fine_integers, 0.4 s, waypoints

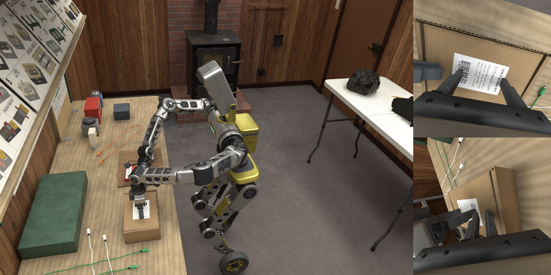R 521 200 98, 22 67 -71, -4 -72 -69, 13. L 529 293 91, 1 0 -100, 4 100 0, 84. Base. Camera 516 1331 1214, -22 -79 -57, -97 25 3
52130,20033,9819,-23644,1533,-2469,1324,52918,29304,9120,700,31276,16,8373,0,0,0

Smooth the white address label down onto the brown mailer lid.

51542,18263,14940,-23664,1509,-2342,5809,52263,29943,13193,808,31434,-3,9473,-1,-2,-2
